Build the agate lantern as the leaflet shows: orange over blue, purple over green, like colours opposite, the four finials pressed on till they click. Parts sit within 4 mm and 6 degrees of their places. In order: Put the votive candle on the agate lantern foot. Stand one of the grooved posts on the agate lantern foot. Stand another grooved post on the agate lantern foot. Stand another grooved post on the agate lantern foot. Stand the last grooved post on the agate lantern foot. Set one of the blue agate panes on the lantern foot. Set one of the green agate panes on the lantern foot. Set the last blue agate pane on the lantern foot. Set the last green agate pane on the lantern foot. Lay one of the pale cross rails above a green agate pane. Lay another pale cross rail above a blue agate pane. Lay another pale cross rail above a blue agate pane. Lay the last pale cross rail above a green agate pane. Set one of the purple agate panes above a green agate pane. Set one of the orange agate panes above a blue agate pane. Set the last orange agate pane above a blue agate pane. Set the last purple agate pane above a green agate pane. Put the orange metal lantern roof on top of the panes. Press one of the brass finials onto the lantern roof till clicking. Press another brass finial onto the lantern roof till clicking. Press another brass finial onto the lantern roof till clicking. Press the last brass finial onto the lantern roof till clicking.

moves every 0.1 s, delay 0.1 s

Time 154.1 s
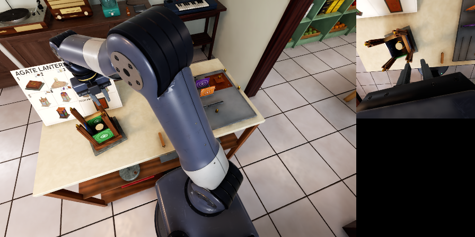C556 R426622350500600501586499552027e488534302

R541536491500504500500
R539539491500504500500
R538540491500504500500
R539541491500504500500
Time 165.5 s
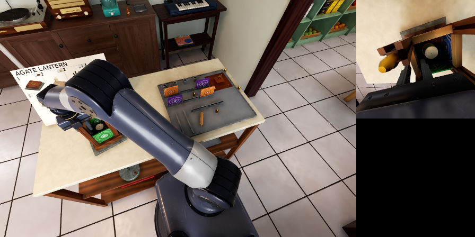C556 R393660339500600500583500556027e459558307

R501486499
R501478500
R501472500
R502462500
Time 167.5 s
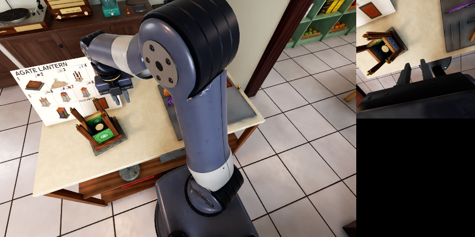C556 R446623350499600501595500532027e502528297

R546527510500507499500
R547526510500507499500
R547526509500507500500
R546527509501507500500
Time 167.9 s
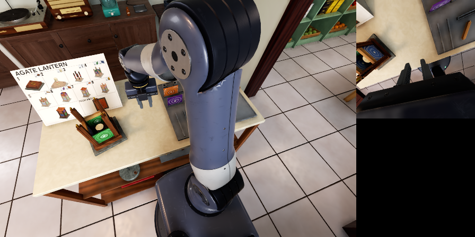C556 R466634355500600500598500521027e507527299

R546527510501507499500
R546527510500507499500
R546527509500506500500
R546527509500506500500
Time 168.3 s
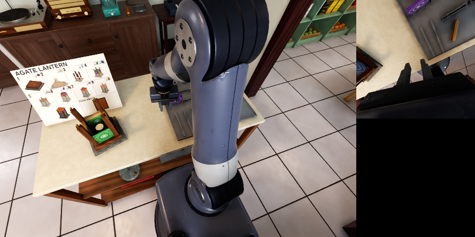C556 R486647359500600500599500511027e511528305

R547528510500507499500
R546528510501507499500
R546528510501507499500
R545528509500506500500
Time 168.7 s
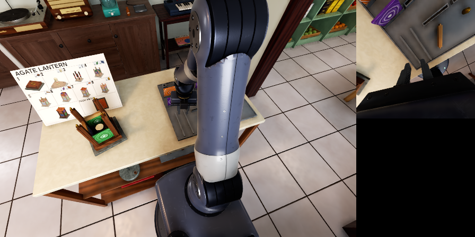C556 R505659363500600500600500501027e516531315

R544528509500506500500
R538525508500506499500
R530521506500505499500
R520515504
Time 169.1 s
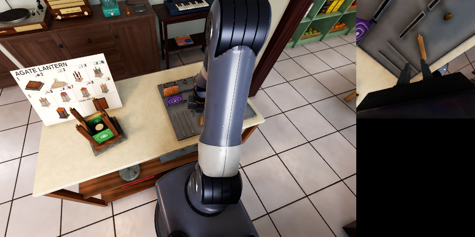C556 R523671367499600500600501491027e524538326

R511510503501501499500
R504505501
R501501500
hold
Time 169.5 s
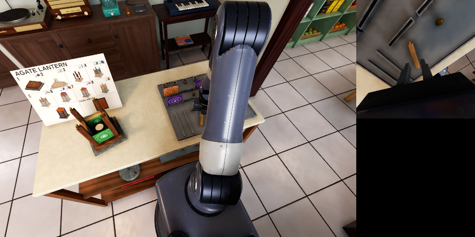C556 R529676368500600500599500489027e527541331

hold
hold
hold
R500500500
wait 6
R500505500500500501500
R500511500
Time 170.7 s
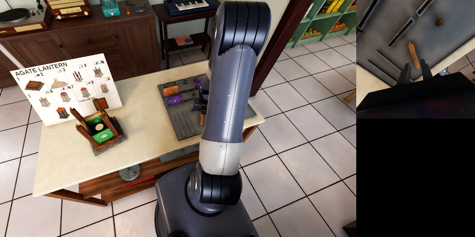C556 R529676369500600500599500489027e527541331

R500517501
R500519501
R500516500
R500509499
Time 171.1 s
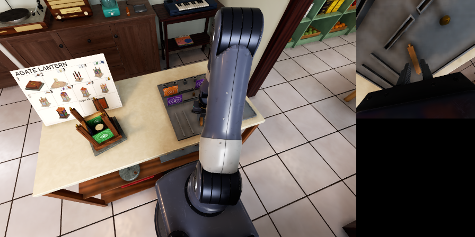C556 R529683369499600500599501489027e527546336

R500505499
R500503500
hold
hold
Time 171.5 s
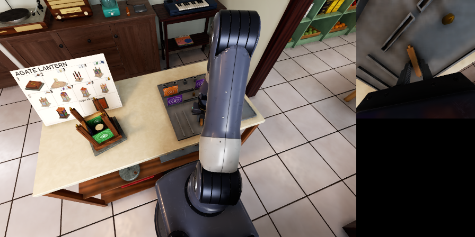C556 R529686369499600500599501489027e528548339

R501500499500500500472
hold
hold
R500499499
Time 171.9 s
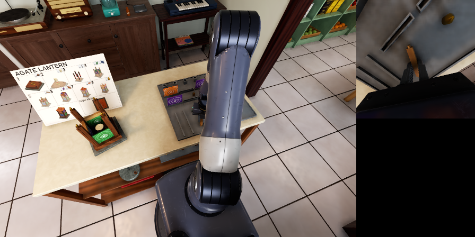C556 R529686369499600500599501489013e528548339

hold
hold
R500498500
R500493500
R500488500
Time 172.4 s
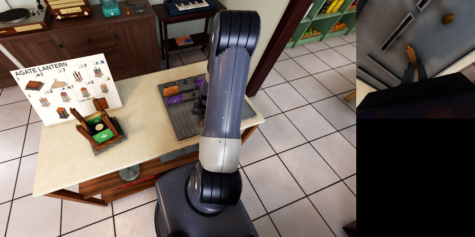C556 R529685369499600500599501489012e528548339

R500487499
R500489499
R500493499
hold
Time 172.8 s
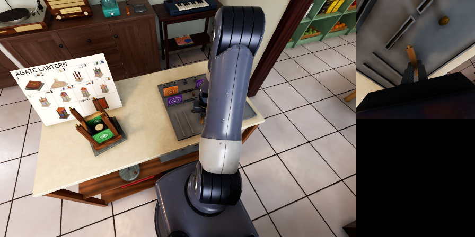C556 R529681369499600500599501489012e527544335

hold
hold
R497492499500501500500
R491484498500502500500
R479475494500504500500
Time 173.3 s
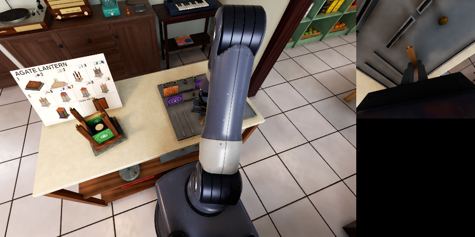C556 R528679369499600500599501488012e527543333

R466470490499507501500
R458469488499508501500
R454471488499509501500
R453473487499509501500
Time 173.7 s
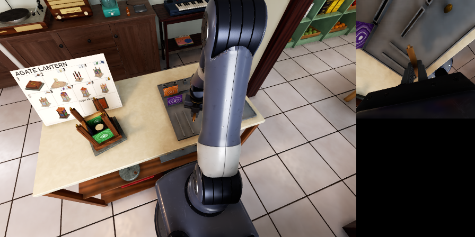C556 R516667365499600500598501479012e520536323

R452474486499510501500
R451475486499510501500
R452476487499510501500
R452476487499509501500
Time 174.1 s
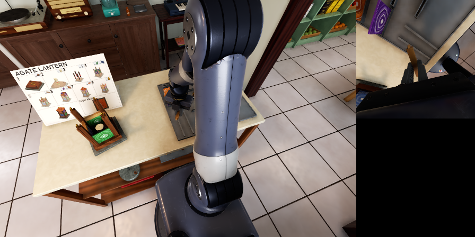C556 R495656360499600499594500465012e512530311

R452476487499509501500
R451477487499510501500
R451477487499510501500
R450477487499510501500
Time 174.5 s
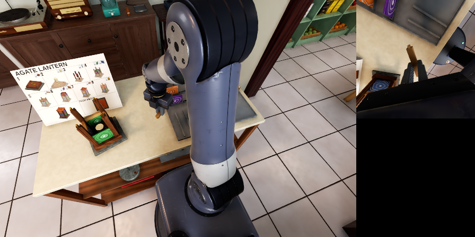C556 R474646354499600498588500452012e507528303

R451477487500510501500
R451477487499510501500
R452478487499510501500
R451479487499510501500
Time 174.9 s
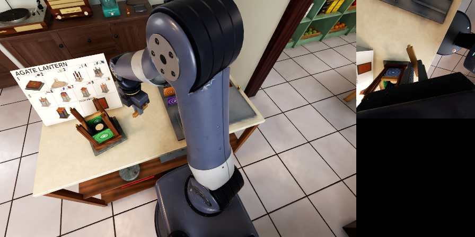C556 R453636348498600498580500440012e502528299

R451480487499510501500
R451482487499510501500
R450483486500510501500
R450487486500510501500
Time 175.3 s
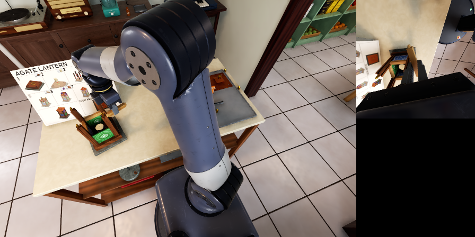C556 R431627343498600497569500428012e493531299

R451491487499510501500
R461502490499508501500
R472511493500505501500
R485514496500503501500
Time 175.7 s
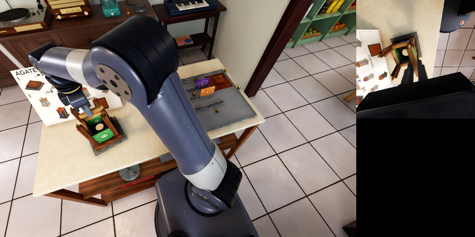C556 R411624337497600497559500419012e482536299

R496512498
R501507500
hold
hold
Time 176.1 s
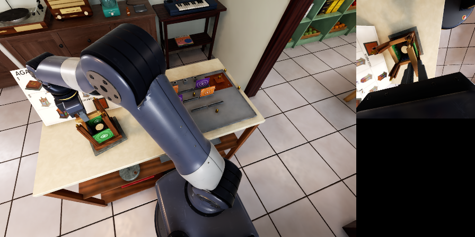C556 R407630336496600497556500417012e478539300

hold
hold
hold
R502499500
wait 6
R501501499
R500503498500501500500
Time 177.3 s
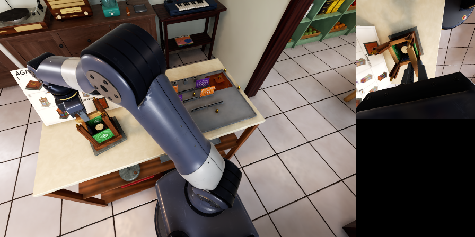C556 R407630336496600497557500418012e478539300

R500508498
R501512499
R501510500
R501506500
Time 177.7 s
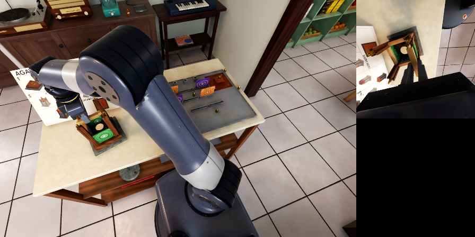C556 R407633336496600497556500417012e477539301

R502503500
R503502501
R502502501
R502503500
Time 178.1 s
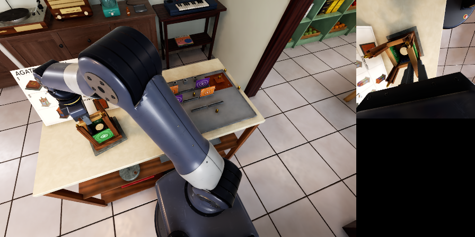C556 R407635336496600497556500417012e477540301

R501506499501500498500
R500511499502500497500
R500518499502500497500
R501524500502500497500
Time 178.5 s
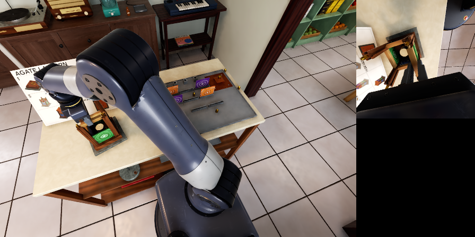C556 R407638336499600499556500417012e475541302

R501529500
R501532499
R501529500
R501524500
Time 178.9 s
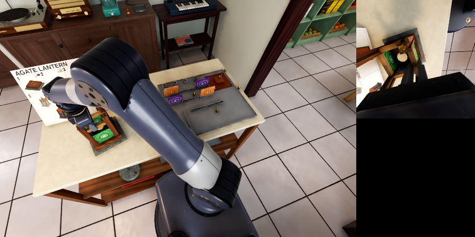C556 R407651336502600500556499417012e470546303

R501516500
R501509500
R502504500
hold
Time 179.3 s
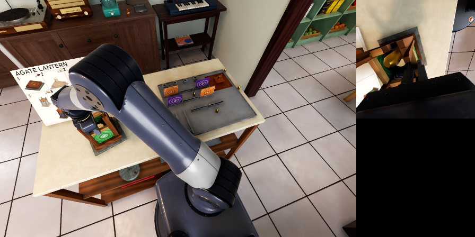C556 R407659336502600501556500417012e467549305

R501499499
hold
hold
hold
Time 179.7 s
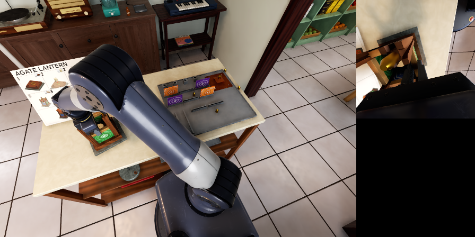C556 R407659336502600501556500417012e467549305

R501499500500500500515
hold
hold
hold
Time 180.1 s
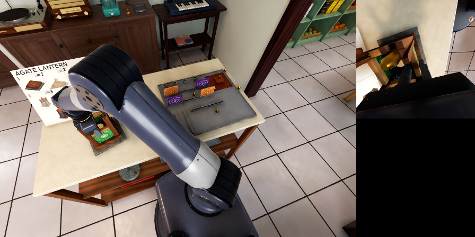C556 R407659336502600501556500417027e466549305

R501497500
R501491500
R501483500
R502476499
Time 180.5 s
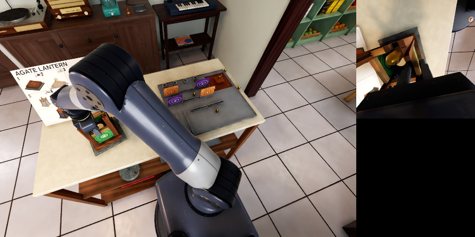C556 R407657336502600501556500417027e467549305

R502468500
R503458501
R506451503500501500494
R510449506
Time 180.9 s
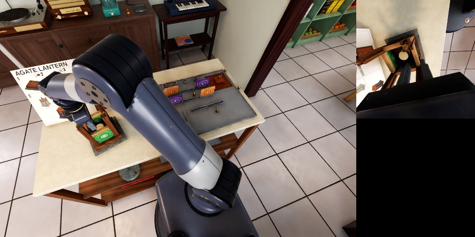C556 R408642336501600501556500417027e472543302

R517452511500501500500
R525458517500502500500
R533471523500503500500
R539485528500503500500
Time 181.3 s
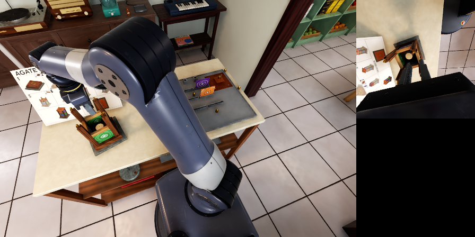C556 R416622342501600501554500416021e482536300

R542499530500504500500
R543509531500504500500
R542516529500503500500
R540520528500503500500
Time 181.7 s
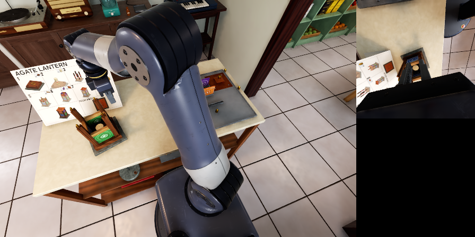C556 R433623356501600500549500413021e491533303

R539522528500504500500
R540524528500504500500
R540524528501503500500
R540525528501503500500
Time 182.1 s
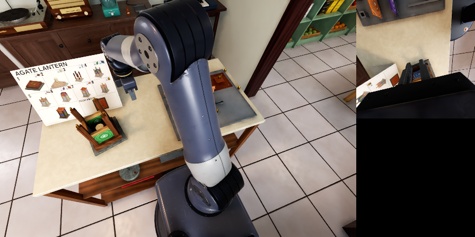C556 R450633368500600500544500410021e496533309

R539524527500503500500
R538524527500503500500
R538524527501503499500
R539525527501504499500
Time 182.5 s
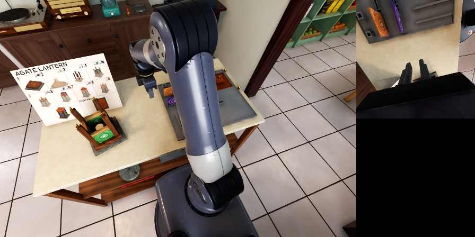C556 R466644380500600500540500408021e499537318

R538525527500504500500
R538525527500503500500
R534524524501502500500
R528521520501502500500
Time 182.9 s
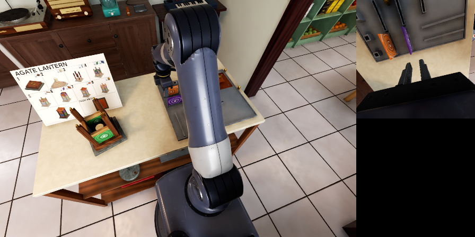C556 R482655392500600499536499407021e504542329

R520516514501502500500
R513511508
R507506503
hold
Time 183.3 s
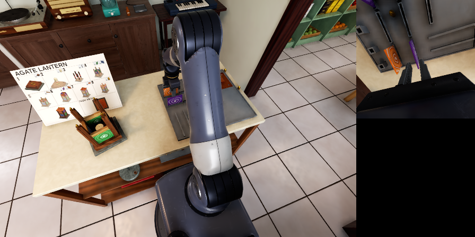C556 R490662397500600500534500406021e507547336

hold
R500500499
hold
hold
hold
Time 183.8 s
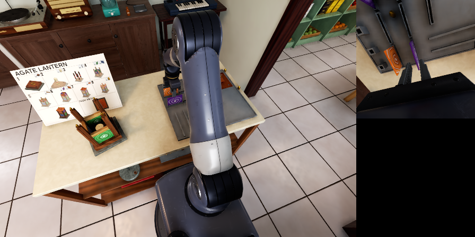C556 R490663398500600500534500406021e507548336

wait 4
R500499499
hold
R500499499
hold
hold
R501506499499500500500
R502513499498500500500
R502518499
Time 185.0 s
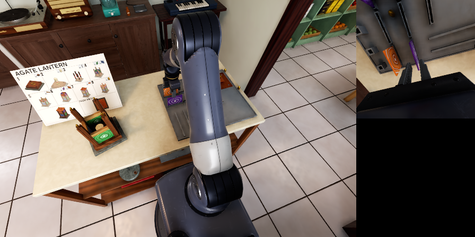C556 R490664397500600499534499406021e507548337

R501519499499500500500
R501515499
R501511500
R501506500
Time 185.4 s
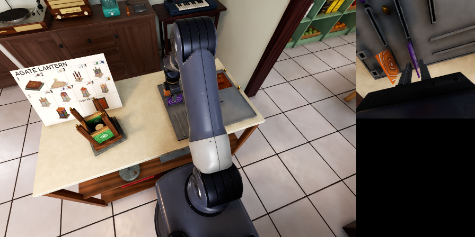C556 R490672397500600498534498406021e506552341

R500503499
hold
hold
R501499499500500500478
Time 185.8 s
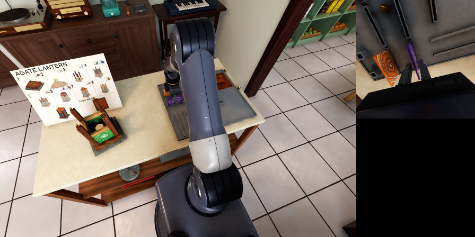C556 R490673397500600498534498406021e506554342

hold
hold
hold
hold
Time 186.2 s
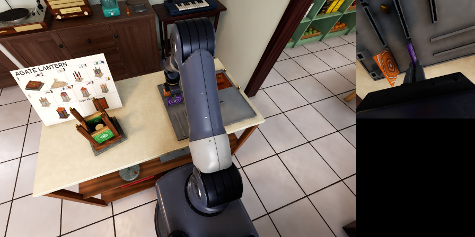C556 R490673397500600498534498406004e506554342

hold
R501498499
R501491499
R501484499
R501483499
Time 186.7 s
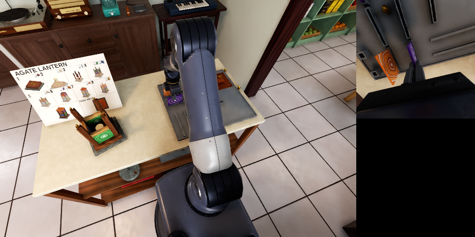C556 R490671397500600498534498406004e506553341

R500486499
R500491499
hold
hold
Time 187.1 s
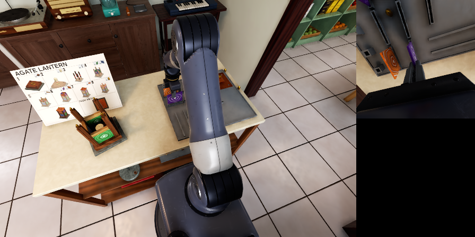C556 R490666397500600498534498406004e507550339

hold
R497493497
R491485493500499500500
R481476485501498500500
R472470478500497500500
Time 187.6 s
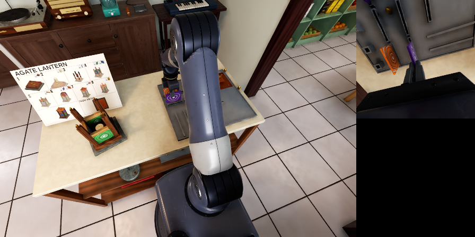C556 R487662395500600498535498406004e506548336

R467466475500497501500
R465467474500497501500
R465469473500497501500
R464468473499497501500
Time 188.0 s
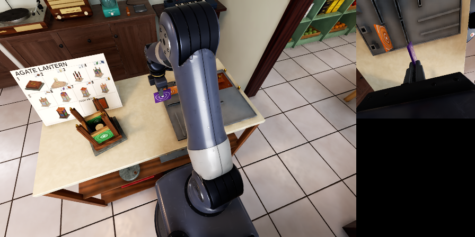C556 R473649385500600499539499408004e502540325

R465468472499497501500
R465469473500497501500
R464469473500496501500
R464469473499496501500
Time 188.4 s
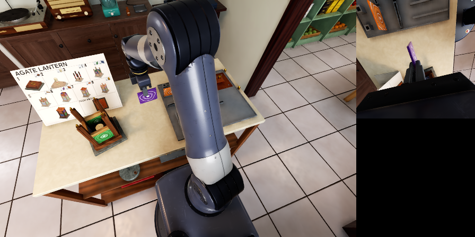C556 R457635373499600499543499410004e499535314

R464469473499497501500
R464469472500497501500
R465469473500497501500
R465470473500497501500
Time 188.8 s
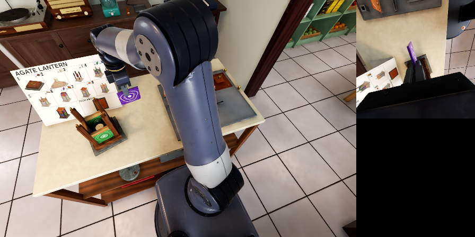C556 R441622361498600499548500412004e497532306

R463471472499497501500
R463473472499497501500
R462475471500496501500
R461479471500496501500
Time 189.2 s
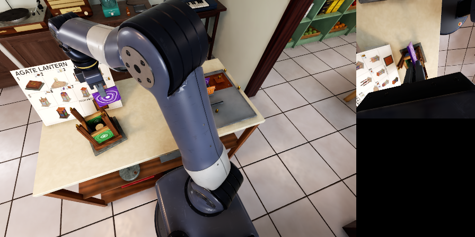C556 R425610349498600498552500414004e493531301

R462490472500497501500
R466502475499497501500
R476515481
R487523489500499501500
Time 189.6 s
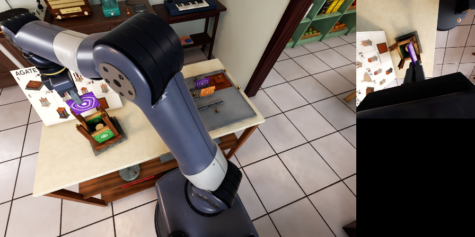C556 R410608338497600497556500417004e485534298

R496521496
R500513499
R502506500
hold
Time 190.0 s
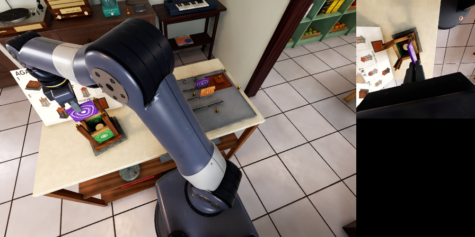C556 R407616336496600498556500417004e482536298

hold
R501499500
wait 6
R502499500
hold
hold
hold
